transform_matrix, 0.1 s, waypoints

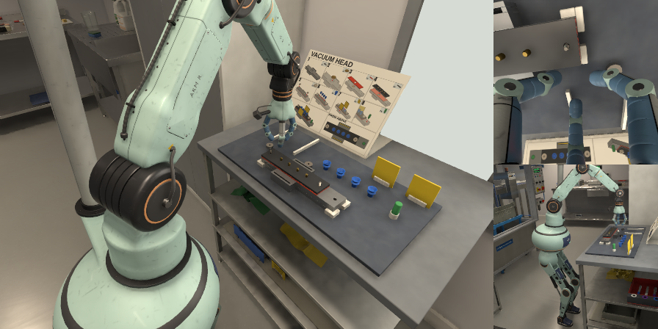R 477 158 90, -1 -1 -100, 62 78 -2, 39, tips 0 -27 146, 24 14 146, -23 14 146. Base. Camera -92 -391 597, 48 62 -62, 78 -62 -2
matrix: -0.783 0.622 -0.006 0.477 0.622 0.783 -0.014 0.158 -0.004 -0.015 -1.000 0.090; gripper: 0.039; thumb: 0.000 -0.027 0.146; index: 0.024 0.014 0.146; middle: -0.023 0.014 0.146
base: 0.000 0.000 0.000

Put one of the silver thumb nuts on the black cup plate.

matrix: -0.946 0.325 -0.001 0.485 0.325 0.946 -0.007 0.189 -0.001 -0.007 -1.000 0.085; gripper: 0.028; thumb: 0.000 -0.021 0.144; index: 0.017 0.010 0.143; middle: -0.016 0.010 0.143
base: -0.001 0.000 0.000
